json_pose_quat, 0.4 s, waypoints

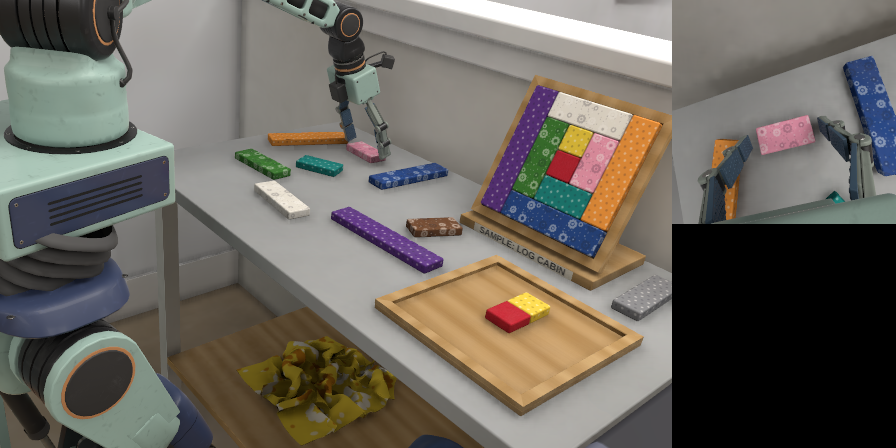R 767 75 29, 34 -9 -94, -27 -96 0, 109. Base. Camera -396 -717 521, 72 53 -44, 62 -78 8
{"arm": {"position": [0.767, 0.075, 0.029], "rotation": [0.024, 0.974, -0.135, 0.178], "gripper": 0.109}, "base": [0.000, 0.000, 0.000]}

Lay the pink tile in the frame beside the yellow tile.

{"arm": {"position": [0.767, 0.075, 0.025], "rotation": [0.023, 0.974, -0.135, 0.180]}}
